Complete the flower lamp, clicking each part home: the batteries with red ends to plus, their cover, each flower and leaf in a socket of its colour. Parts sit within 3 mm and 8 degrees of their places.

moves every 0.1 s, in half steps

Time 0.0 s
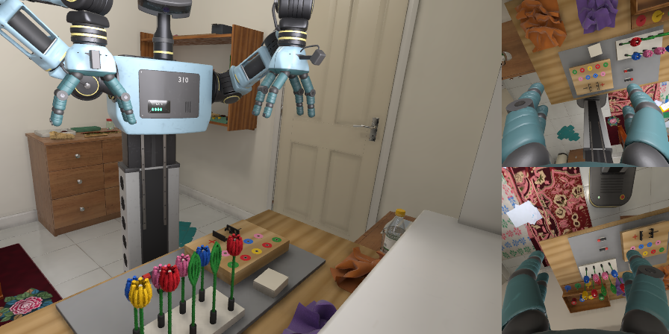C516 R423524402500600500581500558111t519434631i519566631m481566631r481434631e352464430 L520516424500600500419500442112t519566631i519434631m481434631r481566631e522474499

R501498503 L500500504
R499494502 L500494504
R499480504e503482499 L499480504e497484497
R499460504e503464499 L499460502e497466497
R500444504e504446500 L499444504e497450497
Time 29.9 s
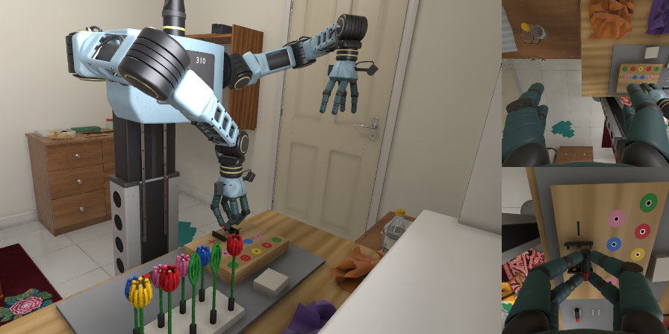C516 R491594442502600501575499434005t519490627i519512629m481511629r481490629e458497386 L566516479500600500435500424112t519566631i519434631m481434631r481566631e544473551

hold
R498512499
R498522499t500526484i500460468m500461469r500539468
R498522499t500527483i500458466m500459467r500540466
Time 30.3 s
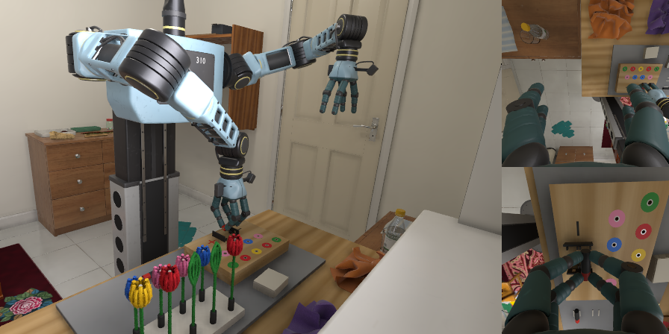C516 R491596442502600501575500434005t519490628i519512629m481511629r481490629e458498386 L566516479500600500435500424112t519566631i519434631m481434631r481566631e544473551

R497514500
R497516500
R497522500
R496530499
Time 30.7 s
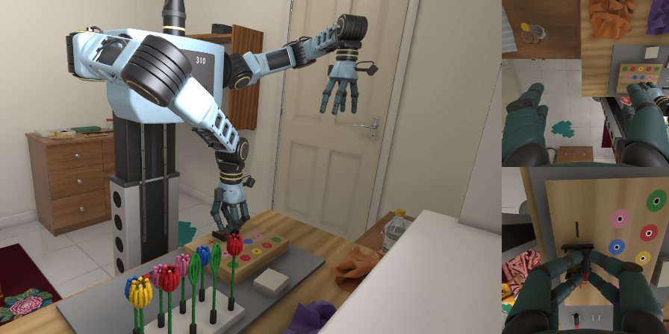C516 R491599442502600501575500434005t519490628i519512629m481511629r481490629e458500387 L566516479500600500435500424112t519566631i519434631m481434631r481566631e544473551

R496532499
R497532498
Rt500526484i500457465m500459465r500541465
hold
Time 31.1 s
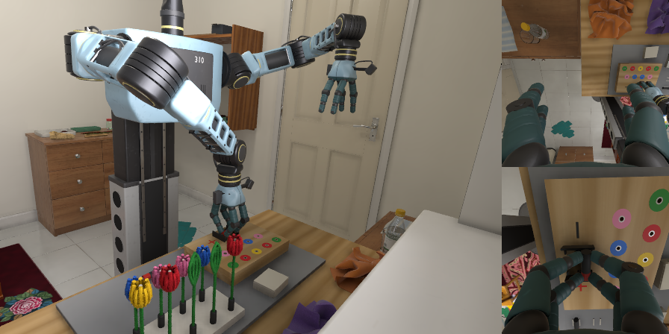C516 R491600442504600503575499434006t519491626i519513629m481511629r481490629e458501386 L565516479500600500435500424112t519566631i519434631m481434631r481566631e544473551

R498526499
hold
hold
R498492499
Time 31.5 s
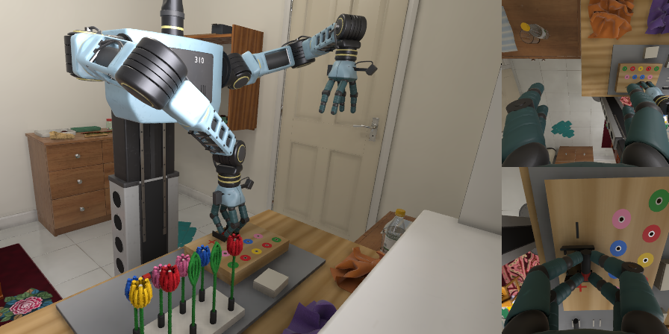C516 R491600442504600503575499434006t519490626i519512629m481511629r481490629e457501386 L565516479500600500435500424112t519566631i519434631m481434631r481566631e544473551

R498464499
R498460499
R497466500i500459467m500459466r500540466
Rt500525484i500460468m500460467r500539467
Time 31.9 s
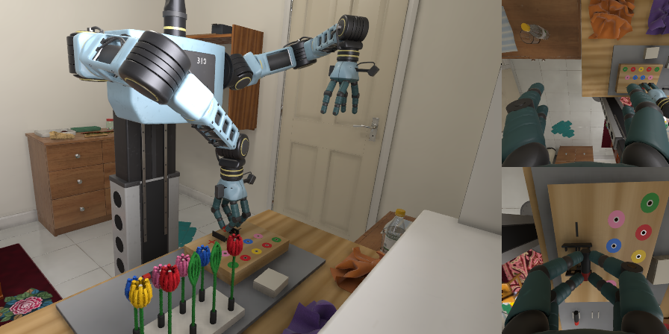C516 R492595442502600502575500434005t519490627i519512629m481511629r481490629e458498386 L566517479500600500435500424112t519566631i519434631m481434631r481566631e544474551

R494494501t500525485i500460469m500460468r500539468
Rm500461469r500539469
hold
Rt500524486i500461471m500461470r500538470
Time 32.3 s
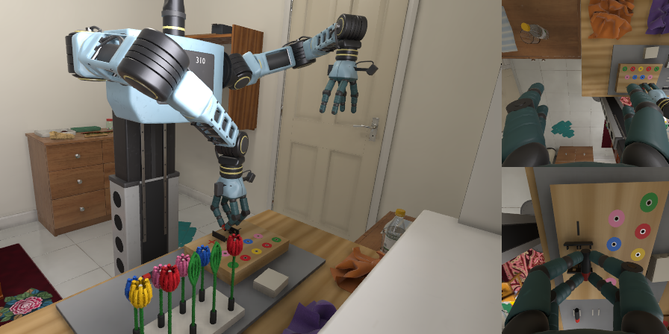C516 R491595442502600501575499434005t519490627i519512629m481511629r481490629e458498386 L566516479500600500435500424112t519566631i519434631m481434631r481566631e544473551

hold
R496506499495500504500
R496516499486500512500
R497524500484500516500
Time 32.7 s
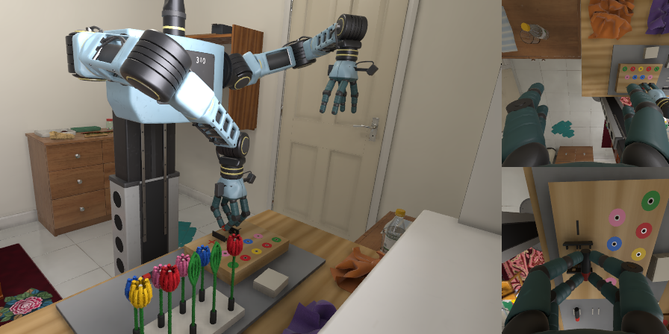C516 R491596441499600499575500434005t519490627i519512629m481511629r481490629e459498387 L566516479500600500435500424112t519566631i519434631m481434631r481566631e544473551

R500524503
R500522503499500502500
R496518499509500491500
R493514495514500488500
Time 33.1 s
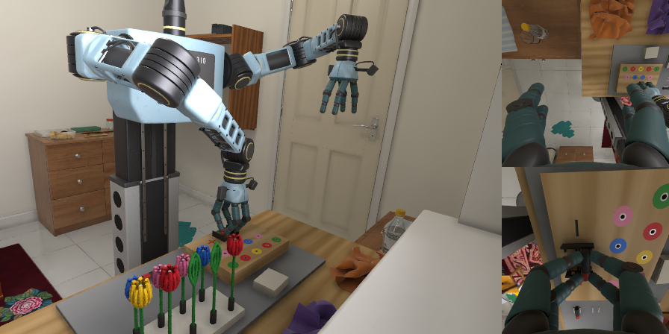C516 R491599442496600496575500434006t519490627i519512629m481511629r481490629e461501390 L566516479500600500435500424112t519566631i519434631m481434631r481566631e544473551

hold
Rm500462471r500537471
R497500500
hold
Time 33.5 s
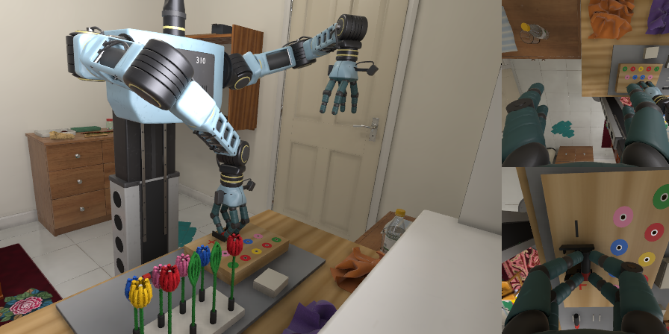C516 R491600441500600500575500434005t519490627i519512629m481511629r481490629e459501388 L566516479500600500435500424112t519566631i519434631m481434631r481566631e544473551

hold
R497498500t500519490i500469480m500469480r500530480
R497496500t500507497i500488495m500489495r500511495
R497494500t500500499i500500499m500500499r500500499
R498494499t500501500i500499500m500499500r500501500
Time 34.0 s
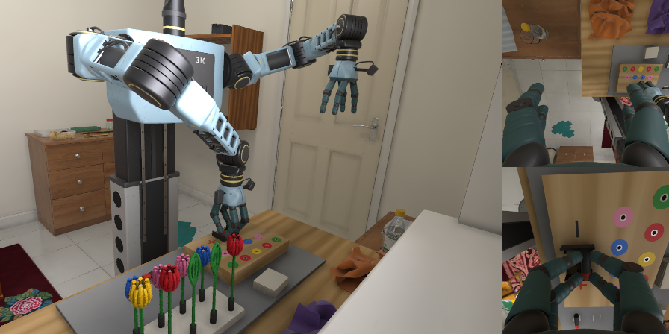C516 R491600441500600500575500434008t519489628i519514630m481513630r481489630e459501387 L566516479500600500435500424112t519566631i519434631m481434631r481566631e544473551

R498492499t500501500r500501500
R497490500
R499486502i500497499
R498486503t500502499m500497499r500503499
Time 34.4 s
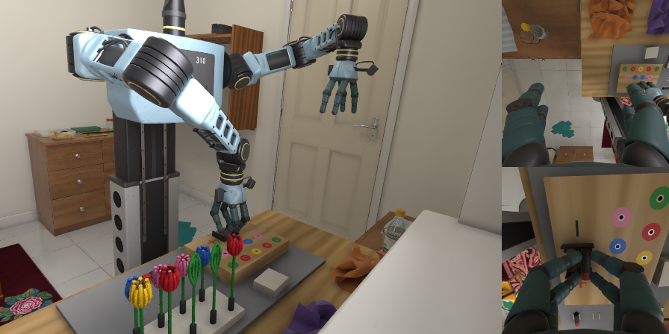C516 R491599441500600500575500434010t519488628i519515630m481514630r481488630e459500387 L566516479500600500435500424112t519566631i519434631m481434631r481566631e544473551

Ri500496499
Rt500503498i500496498m500496498r500504498
Ri500495498
Rt500500501i500492497m500492497r500508497
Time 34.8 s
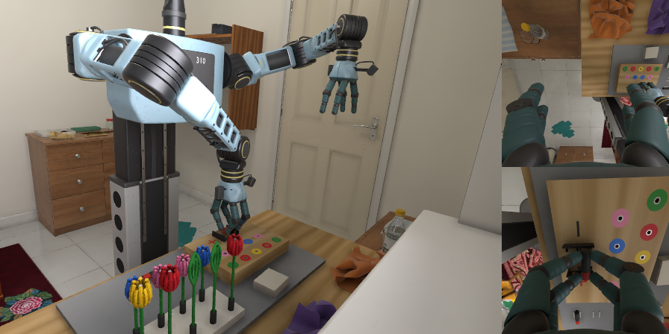C516 R491597442500600500575500434009t519489627i519514630m481513630r481488630e459500387 L566516479500600500435500424112t519566631i519434631m481434631r481566631e544473551

Rt500511496i500474486m500474486r500525486
Rt500523487i500460471m500460471r500539471
Rt500528482i500459467m500458465r500542465
R498500499i500461469
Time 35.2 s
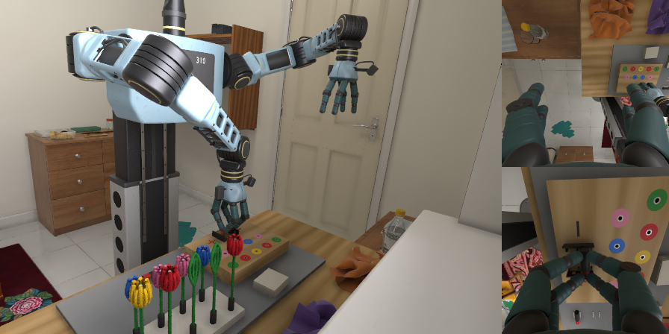C516 R491597442500600500575500434000t519492627i519506627m481505627r481496627e459500387 L566516479500600500435500424112t519566631i519434631m481434631r481566631e544473551

R498510499t500523486m500465470r500535470
R498522499t500524485i500464469m500465469r500536469
R497534500
R497542500
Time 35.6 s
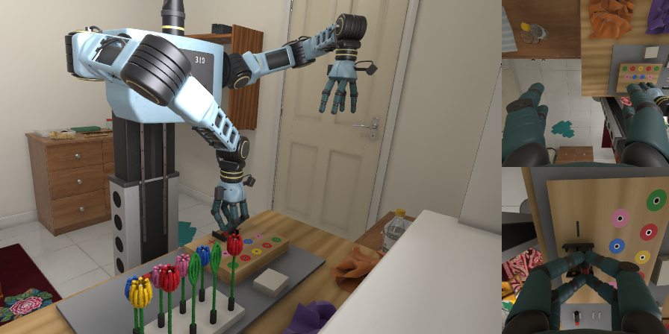C516 R491598442501600501575500434000t519492626i519506627m481505627r481496627e459500387 L565516479500600500435500424112t519566631i519434631m481434631r481566631e544473551

R498544499
R503500500500500500500
R503500500
hold
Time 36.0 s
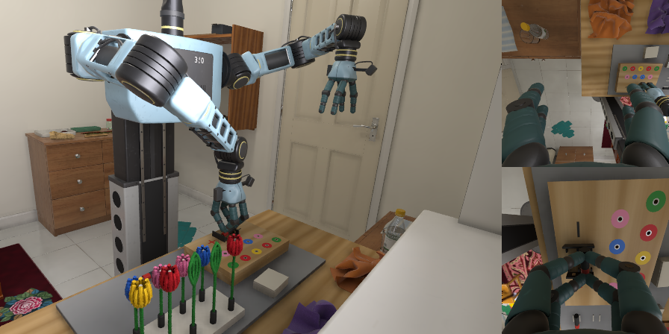C516 R491598442502600503576500435000t519492626i519506627m481505627r481496627e458500386 L566517479500600500435500424112t519566631i519434631m481434631r481566631e544474551

hold
hold
hold
R497498500
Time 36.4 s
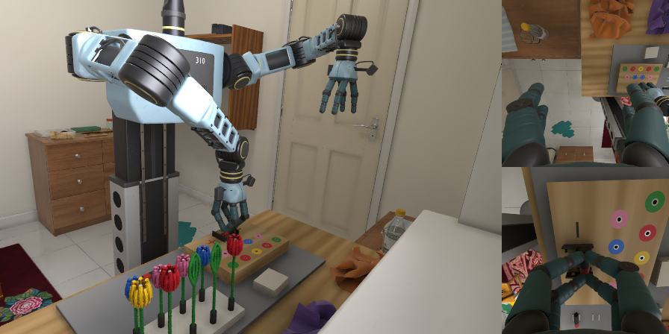C516 R491598442502600502576500434000t519492627i519506628m481505627r481496627e458500386 L566516479500600500435500424112t519566631i519434631m481434631r481566631e544474551

R498488499t500521488i500467473m500467474r500532473
R497478500t500519490i500470477m500470478r500530477
R497478500t500517491i500472480m500472480r500528480
Rt500515493i500474483m500474483r500525483
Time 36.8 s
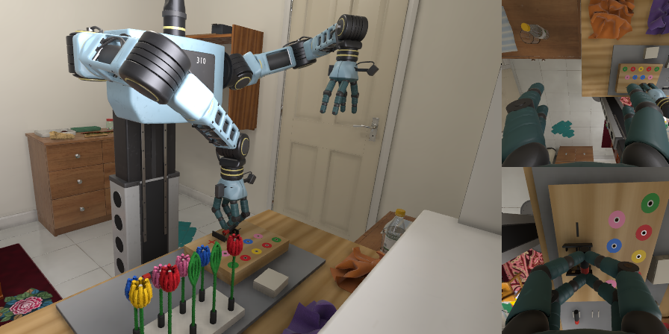C516 R492595442501600501575500434000t519492627i519506628m481505627r481496627e458498386 L566516479500600500435500424112t519566631i519434631m481434631r481566631e544473551

Rt500513494i500477485m500477485r500523485
Rt500511495i500481488m500478486r500522486
Rt500495504i500509504m500507503r500492503
Rt500498502i500499501m500497500r500503500
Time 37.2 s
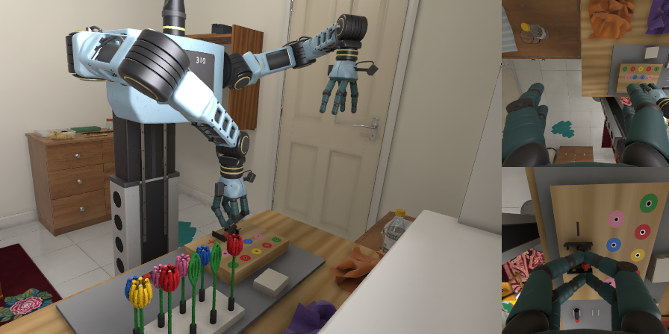C516 R491595442501600501575500434000t519492628i519504627m481506628r481495628e458498386 L566516479500600500435500424112t519566631i519434631m481434631r481566631e544473551

Rt500505498i500489495m500487494r500512494
Rt500497502i500506503m500505502r500495502
R496506499i500508503
R496516499
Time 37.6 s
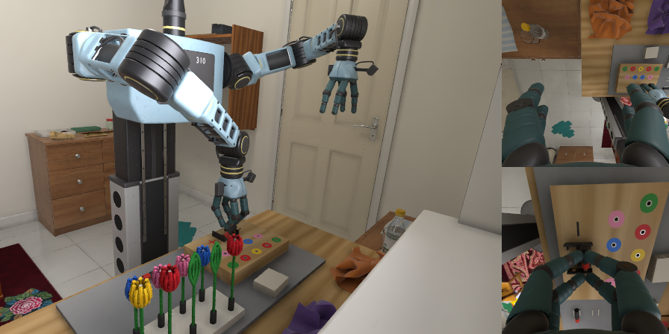C516 R491595442501600501575500434002t519489630i519508630m481509630r481491630e458498386 L566516479500600500435500424112t519566631i519434631m481434631r481566631e544473551

R496516499
hold
hold
hold
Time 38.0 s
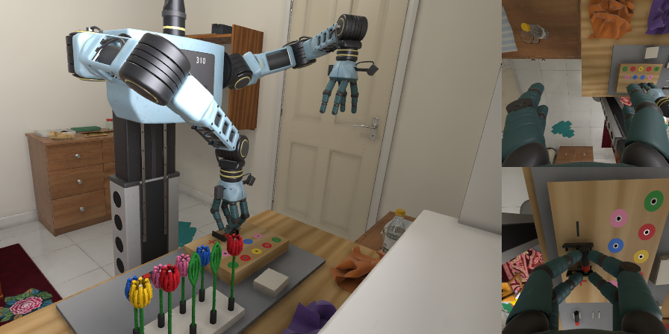C516 R491597442501600501575500434007t519488631i519512631m481512631r481488631e458499386 L566516479500600500435500424112t519566631i519434631m481434631r481566631e544473551

R497502500
R497504500t500505500i500496500m500496500r500504500
hold
Rt499500500i500496500m500496500r500504500
Ri500501500m500496500r500504500
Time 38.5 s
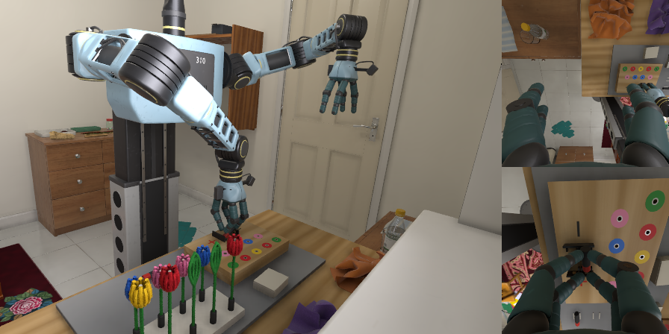C516 R491597442501600501575500434004t519490632i519510631m481509631r481492631e458500386 L566516479500600500435500424112t519566631i519434631m481434631r481566631e544473551

Rm500496500r500504500
Rt500508497i500491496m500493497r500507497
R497502500
R497512500
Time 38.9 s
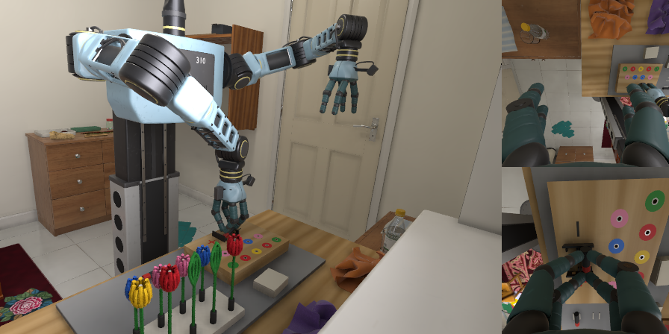C516 R491597442501600501575500434002t518491631i519510631m481506631r481494631e458500386 L566516479500600500435500424112t519566631i519434631m481434631r481566631e544473551

R498522499
R498534499t500505498
R498542499
R498542499
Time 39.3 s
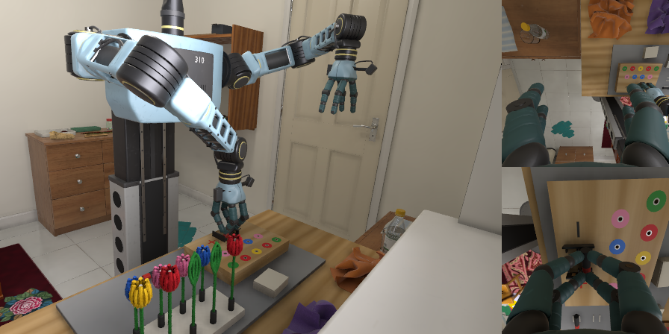C516 R491598442503600502576499434003t518491630i519510629m481506630r481494630e458501386 L565516479500600500435500424112t519566631i519434631m481434631r481566631e544473551

hold
R503498500500500500500
Rt501510497i500487496m500492497r500506497
Rm500491497r500507497
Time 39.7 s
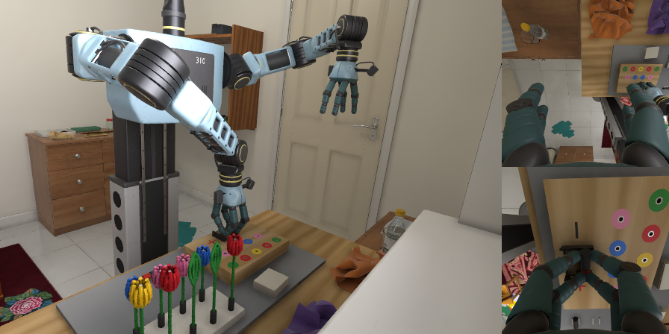C516 R492600442503600502576499434009t518488631i519513632m481507630r481494630e458501386 L566517479500600500435500424112t519566631i519434631m481434631r481566631e544474551

Rt500510496i500484494m500491496r500509496
Rt500511496i500482493m500490496r500510496
R497490500t500507498i500489496m500494497r500506497
R497474500t500501500i500498500m500499500r500501500
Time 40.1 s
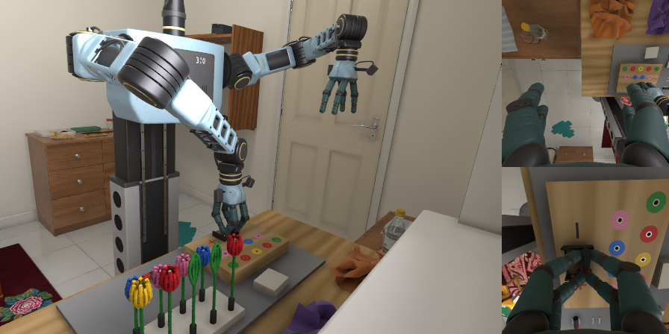C516 R491599442503600503576499434009t519488632i519513632m481506630r481494630e458501386 L566516479500600500435500424112t519566631i519434631m481434631r481566631e544474551

R498466499t500498500i500502500m500502500r500498500
R497472500
hold
R497494500
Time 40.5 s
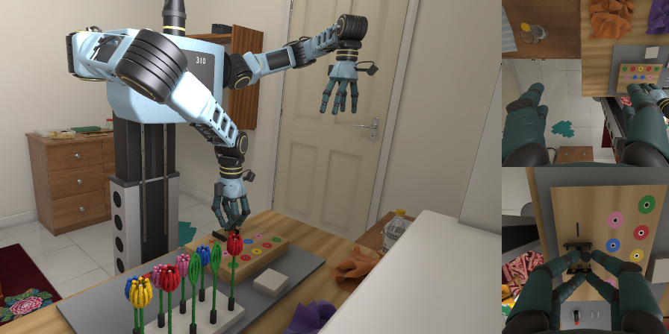C516 R492594442503600503575499434013t519486632i519516632m481508630r481492630e457498385 L566516479500600500435500424112t519566631i519434631m481434631r481566631e544473551

hold
hold
hold
hold
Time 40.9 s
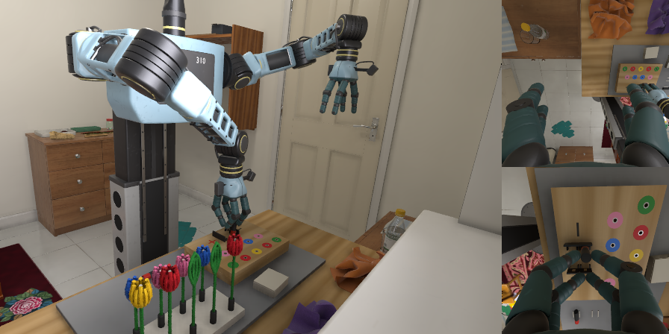C516 R492594442503600503575499434013t519486632i519516632m481508630r481492630e457498385 L566516479500600500435500424112t519566631i519434631m481434631r481566631e544473551

R496512499
R494524501t500507499i500492499m500497501r500503501
R494524501
R496514499t500501500i500497499m500497501r500503501
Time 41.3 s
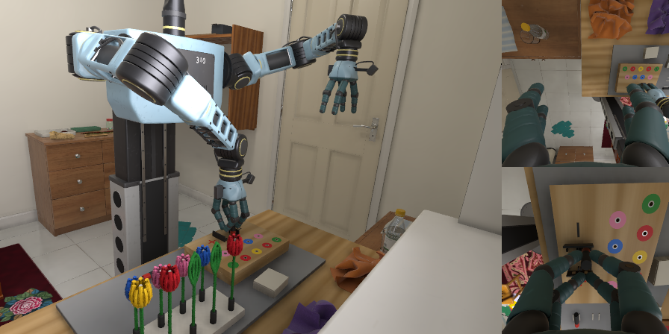C516 R491597442503600503576499434005t519490631i519512632m481507631r481493631e457500385 L566516479500600500435500424112t519566631i519434631m481434631r481566631e544473551

Rt500508496i500487494m500489495r500510495
R497502498t500520489i500470482m500470481r500529481
R497512500t500530479i500459465m500459463r500541463
R497522500t500529478i500459462m500459459r500541459
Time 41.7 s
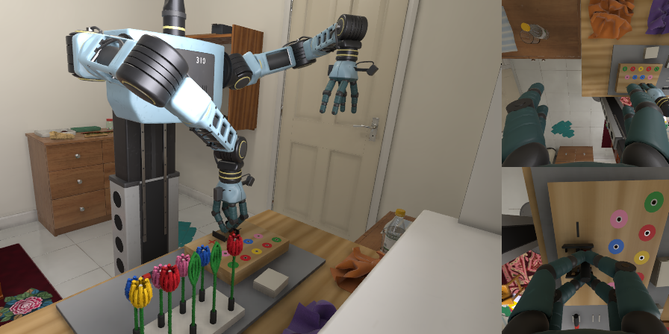C516 R491598442503600503575499434000t519495629i519505629m481503630r481497630e457500385 L566516479500600500435500424112t519566631i519434631m481434631r481566631e544473551

R497530500r500541460
R498532499t500528480
R497524500t500527480i500461463m500460460r500539461
R497514500t500524483i500464469m500463466r500536467
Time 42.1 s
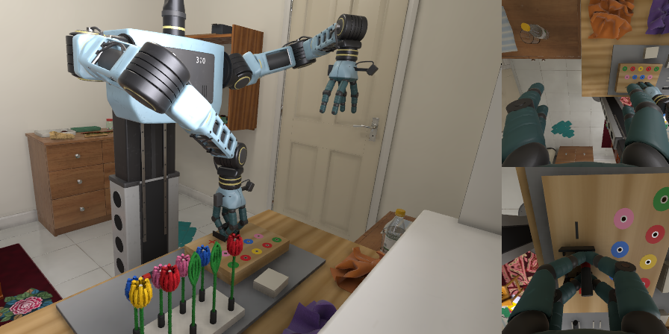C516 R491602442503600503575499434000t518496628i519505629m481503630r481498629e458503386 L566516479500600500435500424112t519566631i519434631m481434631r481566631e544473551

Rt500526481i500461465m500460462r500538463
Rt500528480i500460463m500459460r500539462
hold
hold
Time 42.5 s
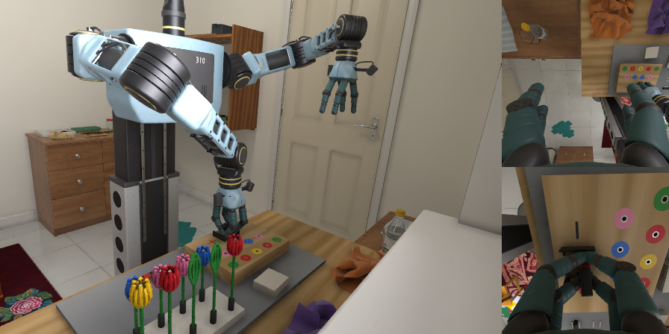C516 R491602442503600502575499434000t518496628i519505629m481504630r481498629e458503387 L566516479500600500435500424112t519566631i519434631m481434631r481566631e544473551

R497478498t500525483i500463468m500461465r500537467
R497450498t500513492i500477485m500476483r500522485
R498446499t500498501i500498499m500498498r500500499
Rt500492503i500507502m500507501r500491502
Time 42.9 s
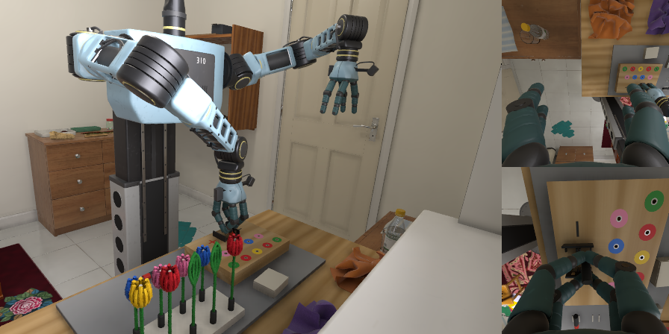C516 R492596442503600502575499434000t518494629i519505629m481506631r481496630e457500385 L566516479500600500435500424112t519566631i519434631m481434631r481566631e544473551

R496484502m500506500
hold
R497498500
hold
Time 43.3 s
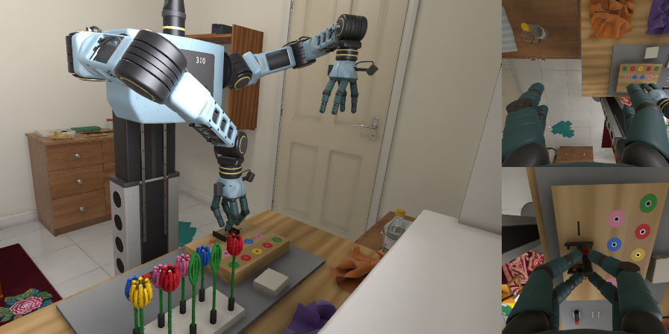C516 R491595442503600503575499434007t518488631i519511631m481512631r481489631e457499385 L566516479500600500435500424112t519566631i519434631m481434631r481566631e544473551

hold
hold
hold
R495502497
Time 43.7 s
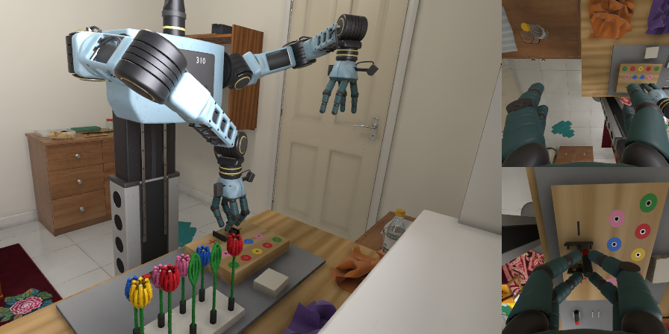C516 R491595442503600503575499434007t518488631i519512631m481512631r481488631e457499385 L566516479500600500435500424112t519566631i519434631m481434631r481566631e544473551

R493506493
R490510490
R488512489
R488512489
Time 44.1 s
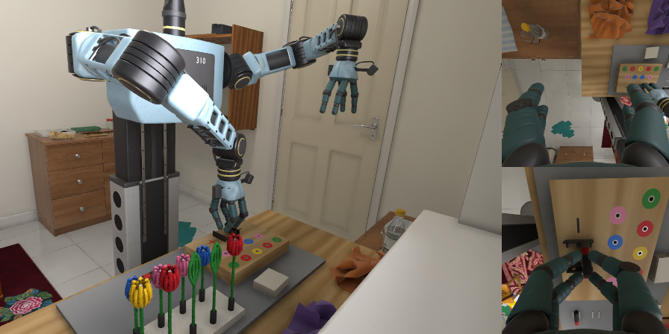C516 R490596441503600503576499434007t518488631i519512631m481512631r481488631e456499384 L566516479500600500435500424112t519566631i519434631m481434631r481566631e544473551

R490512490t500495500i500506500m500505500r500494500
R493508493t500494500i500507500m500506500r500493500
hold
Rm500503500
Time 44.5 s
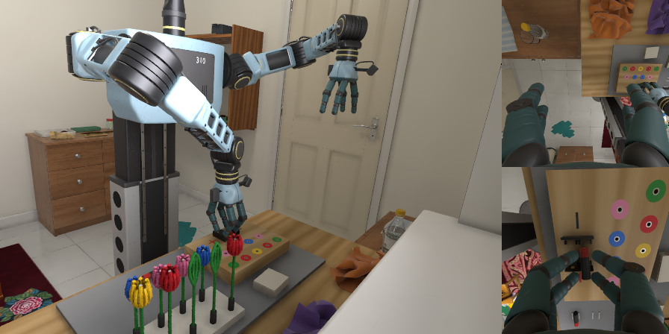C516 R489598439503600503575499434018t518483631i519517631m481517631r481483631e455500383 L566516479500600500435500424112t519566631i519434631m481434631r481566631e544473551

hold
hold
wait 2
R497500500494498505500
R499502502486498512500
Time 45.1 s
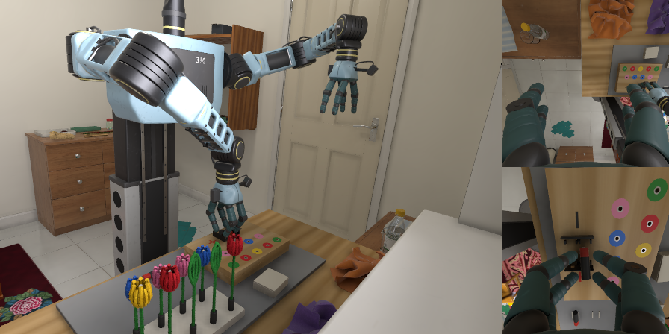C516 R489598439502600501576499435020t518482631i519518631m481518631r481481631e455500384 L566516479500600500435500424112t519566631i519434631m481434631r481566631e544473551

R499506504477496518500
R501508506471496524500
R501508506467494526500
R501508506466496527500
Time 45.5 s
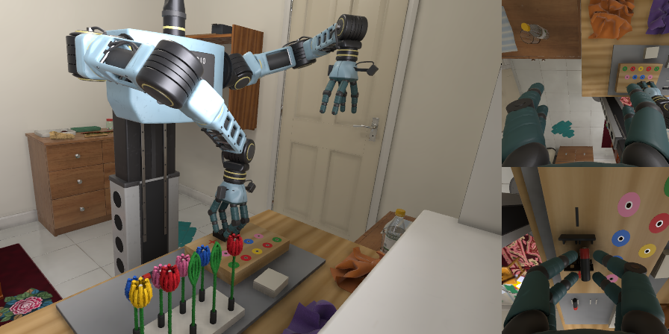C516 R489599439489598485577499437020t518482631i519519631m481518631r481481631e463501392 L566516479500600500435500424112t519566631i519434631m481434631r481566631e544473551

R500508507466494527500
R500508507466494527500
R500506507471496524500e526536564
R499504504479496517500
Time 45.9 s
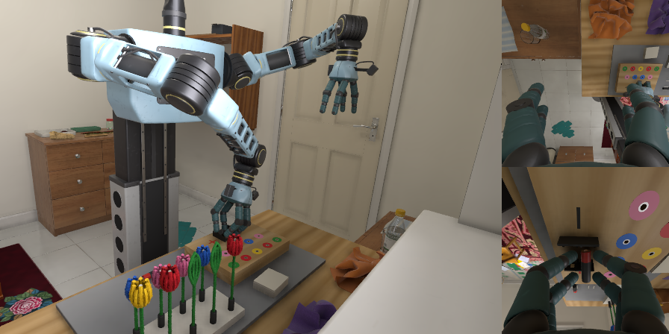C516 R490600440475591467579500439020t518482631i519519631m481518631r481481631e469505404 L566516479500600500435500424112t519566631i519434631m481434631r481566631e544473551

R499502502488498511500
hold
hold
Rt500506500i500495500m500495500r500505500
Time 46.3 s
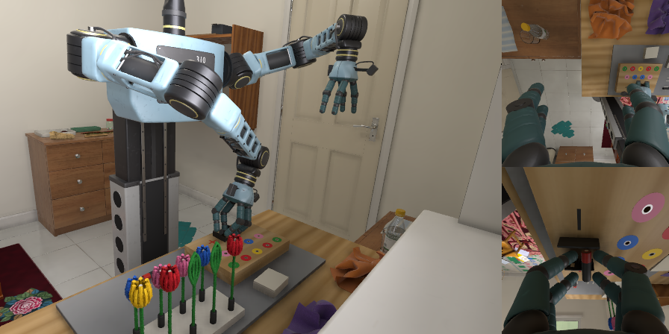C516 R490600440472589464580501440020t518482631i519519631m481518631r481482631e470508408 L566516479500600500435500424112t519566631i519434631m481434631r481566631e544473551

hold
Rt500506500r500505500
Rt500506500i500495500m500495500r500505500
Rt500501500i500499500m500495500r500505500
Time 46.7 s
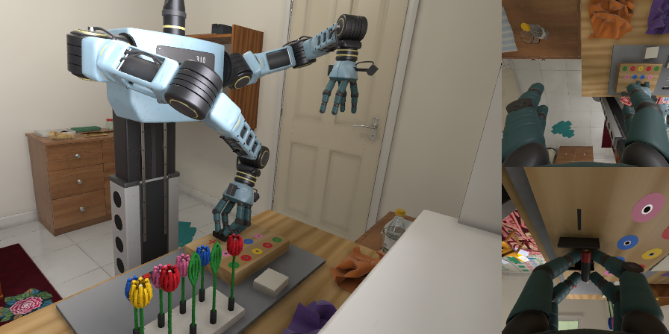C516 R490600440472589464580501440011t518488632i519516632m481514631r481486632e470508408 L566516479500600500435500424112t519566631i519434631m481434631r481566631e544473551

Rt500504498i500494498m500495498r500506498
Rt501510495i500484493m500486493r500514493
Rt500515492i500477488m500478488r500522488
R496502499t500515493i500476488m500476488r500523488
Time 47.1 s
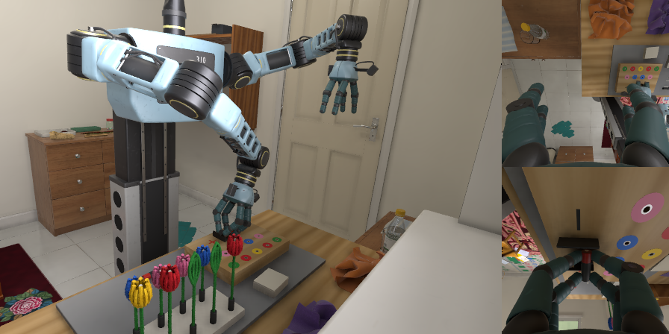C516 R490600440472589464580500440008t518490630i519514630m481513631r481488631e470508408 L566516479500600500435500424112t519566631i519434631m481434631r481566631e544473551

Rm500477488
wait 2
R496494499506500495500e487506474
R497486500515500489500e476508451
R498480499524502480500t500512495i500480491m500480491r500519491e465502431
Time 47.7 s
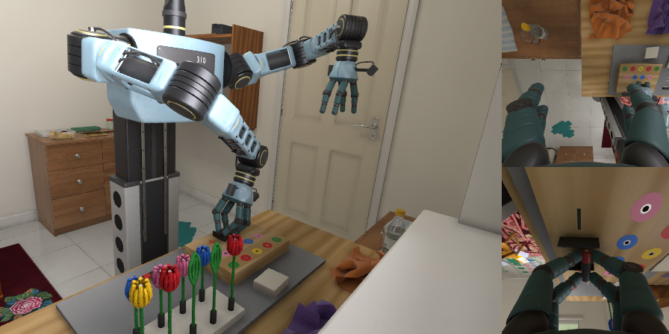C516 R490600440474590466580501440008t518490630i519514630m481512631r481488631e469508405 L566516479500600500435500424112t519566631i519434631m481434631r481566631e544473551

R500480500529510476500t500510496i500483493m500484493r500515493e463490430
R500484500519540479500e467496445
R502488501508574489500i500482492m500482492r500517492e477506467
R502494501500600497500i500483493m500484493r500515493
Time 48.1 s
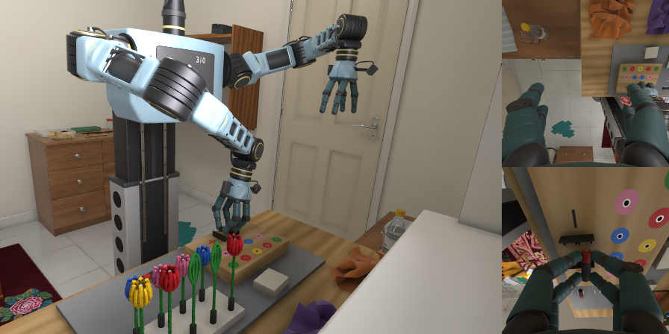C516 R490597441480596481568499426008t518489631i519514631m481513631r481488631e464508395 L566516479500600500435500424112t519566631i519434631m481434631r481566631e544473551

R503496500496610502500i500482492m500482492r500517492
R501496498494612501500t500512494i500480490m500480490r500519490
R500496497492612501500t500514494i500477489m500478489r500521489
R498498499491610499500t500514493i500476488m500477488r500522488
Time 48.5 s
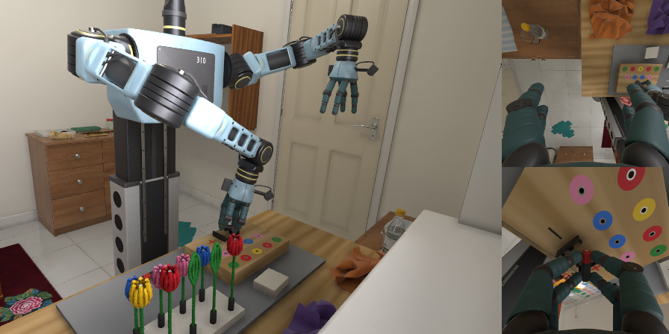C516 R491596441472596494511497401008t518490630i519514631m481513631r481488631e461511392 L566516479500600500435500424112t519566631i519434631m481434631r481566631e544473551

R498498499491610499500
R499498502491610499500
R498498499491612499500
R500496500490612498500
